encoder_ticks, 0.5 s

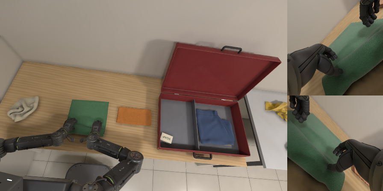R joints 37 39 -83 111 -8 -67 84, 456 -89 818, 21 2 -98, 97 9 21, 36, tips 13 15 104, 17 64 105, 3 64 105, -10 64 102, -23 66 92. L joints 37 36 -83 110 -8 -68 83, 455 70 817, 21 -2 -98, -97 10 -21, 36, tips 12 -15 105, 17 -64 105, 3 -64 105, -10 -64 102, -23 -66 91. Torso joints 787. Base. Camera 181 -328 1965, 45 -7 -89, 7 -99 12
2465,2491,1105,3310,1955,1284,3001,36,13,15,104,17,64,105,3,64,105,-10,64,102,-23,66,92,2464,2456,1104,3296,1952,1269,2992,36,12,-15,105,17,-64,105,3,-64,105,-10,-64,102,-23,-66,91,787,0,0,2048

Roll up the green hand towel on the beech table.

2449,2511,1105,3371,1904,1247,3013,37,13,14,104,17,64,105,3,65,105,-10,65,102,-23,66,92,2453,2474,1098,3357,1899,1230,3007,38,12,-15,104,17,-64,105,3,-64,105,-10,-65,102,-23,-66,92,788,0,0,2048
